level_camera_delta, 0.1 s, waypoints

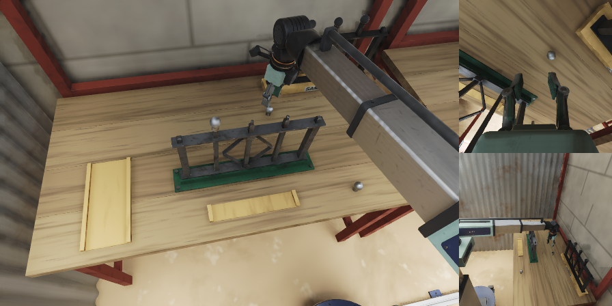R 151 624 591, -5 100 1, 62 3 78, 48. Base. Camera 761, 2 85 52, 100 -3 0

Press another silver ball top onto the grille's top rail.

R507527518500512497500 B500500500
